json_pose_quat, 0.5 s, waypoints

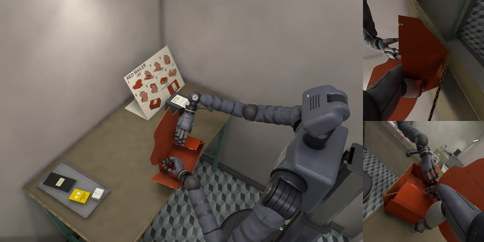R 593 -48 906, -1 12 -99, -16 98 12, 96, tips 15 -6 124, 20 111 122, 4 104 126, -12 99 122, -27 97 106. L 586 156 871, 85 22 -48, -26 96 -3, 0, tips 14 -50 121, 20 -61 127, 3 -60 127, -11 -43 118, -28 -52 109. Base. Camera 136 765 2019, 36 -59 -73, -84 -54 2
{"right": {"position": [0.593, -0.048, 0.906], "rotation": [0.000, -0.078, 0.995, 0.059], "gripper": 0.096, "thumb": [0.015, -0.006, 0.124], "index": [0.020, 0.111, 0.122], "middle": [0.004, 0.104, 0.126], "ring": [-0.012, 0.099, 0.122], "little": [-0.027, 0.097, 0.106]}, "left": {"position": [0.586, 0.156, 0.871], "rotation": [0.507, -0.120, 0.852, 0.056], "gripper": 0.000, "thumb": [0.014, -0.050, 0.121], "index": [0.020, -0.061, 0.127], "middle": [0.003, -0.060, 0.127], "ring": [-0.011, -0.043, 0.118], "little": [-0.028, -0.052, 0.109]}, "base": [0.000, 0.000, 0.000]}

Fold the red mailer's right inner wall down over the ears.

{"right": {"position": [0.582, -0.059, 0.981], "rotation": [-0.001, 0.027, 0.998, 0.050], "thumb": [0.015, -0.012, 0.123], "index": [0.021, 0.106, 0.124], "middle": [0.004, 0.107, 0.125], "ring": [-0.012, 0.107, 0.121], "little": [-0.028, 0.104, 0.102]}, "left": {"position": [0.586, 0.160, 0.861], "rotation": [0.501, -0.108, 0.856, 0.064], "thumb": [0.021, -0.081, 0.101], "index": [0.019, -0.032, 0.114], "middle": [0.005, -0.043, 0.119], "ring": [-0.012, -0.049, 0.121]}}
